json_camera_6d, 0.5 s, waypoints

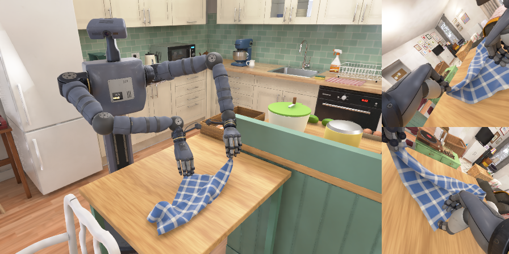R -10 198 1155, 7 91 41, 30 37 -88, 31, tips 15 24 124, 21 70 125, 4 70 125, -12 70 121, -27 72 109. L 172 125 1143, 3 99 -17, 7 17 98, 0, tips 9 -51 121, 20 -41 122, 4 -56 128, -13 -47 121, -28 -49 109. Base. Camera 679, -2 -92 -40
{"right": {"position": [-0.010, 0.198, 1.155], "rotation": [0.951, -0.182, 0.251, 0.303, 0.368, -0.879], "gripper": 0.031, "thumb": [0.015, 0.024, 0.124], "index": [0.021, 0.070, 0.125], "middle": [0.004, 0.070, 0.125], "ring": [-0.012, 0.070, 0.121], "little": [-0.027, 0.072, 0.109]}, "left": {"position": [0.172, 0.125, 1.143], "rotation": [-0.997, 0.039, 0.069, 0.074, 0.166, 0.983], "gripper": 0.000, "thumb": [0.009, -0.051, 0.121], "index": [0.020, -0.041, 0.122], "middle": [0.004, -0.056, 0.128], "ring": [-0.013, -0.047, 0.121], "little": [-0.028, -0.049, 0.109]}, "base": [0.000, 0.000, 0.000]}

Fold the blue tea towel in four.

{"right": {"position": [-0.012, 0.217, 1.166], "rotation": [0.951, -0.182, 0.251, 0.303, 0.367, -0.880], "gripper": 0.031, "thumb": [0.015, 0.024, 0.124], "index": [0.021, 0.070, 0.125], "middle": [0.004, 0.070, 0.125], "ring": [-0.013, 0.070, 0.122], "little": [-0.028, 0.071, 0.109]}, "left": {"position": [0.172, 0.125, 1.143], "rotation": [-0.997, 0.039, 0.068, 0.074, 0.166, 0.983], "gripper": 0.000, "thumb": [0.018, -0.072, 0.111], "index": [0.019, -0.033, 0.117], "middle": [0.005, -0.042, 0.121], "ring": [-0.013, -0.047, 0.122], "little": [-0.028, -0.050, 0.109]}, "base": [0.000, 0.000, 0.000]}
